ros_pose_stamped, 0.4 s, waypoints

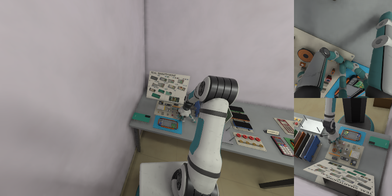R 558 -159 3, 2 2 -100, -72 69 0, 7, tips 0 -12 133, 113 -36 129, 6 8 133, -7 9 133, -113 -37 129. Base. Camera 25 183 780, 73 -2 -69, -3 -100 0
pose: {position: {x: 0.5582, y: -0.1595, z: 0.0033}, orientation: {x: -0.392, y: 0.920, z: 0.005, w: 0.015}}
gripper: {position: 0.0067}
thumb: {thumb_x: 0.0000, thumb_y: -0.0119, thumb_z: 0.1331}
index: {index_x: 0.1129, index_y: -0.0365, index_z: 0.1292}
middle: {middle_x: 0.0063, middle_y: 0.0083, middle_z: 0.1333}
ring: {ring_x: -0.0075, ring_y: 0.0091, ring_z: 0.1331}
little: {little_x: -0.1134, little_y: -0.0369, little_z: 0.1286}
base: {forward: 0.0000, left: 0.0000, turn_left: 0.000}

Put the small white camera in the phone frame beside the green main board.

pose: {position: {x: 0.5583, y: -0.1593, z: 0.0050}, orientation: {x: -0.392, y: 0.920, z: 0.005, w: 0.015}}
gripper: {position: 0.0000}
thumb: {thumb_x: 0.0000, thumb_y: -0.0084, thumb_z: 0.1317}
index: {index_x: 0.1086, index_y: -0.0355, index_z: 0.1334}
middle: {middle_x: 0.0059, middle_y: 0.0083, middle_z: 0.1319}
ring: {ring_x: -0.0052, ring_y: 0.0066, ring_z: 0.1311}
little: {little_x: -0.1081, little_y: -0.0358, little_z: 0.1330}
base: {forward: 0.0000, left: 0.0001, turn_left: 0.000}
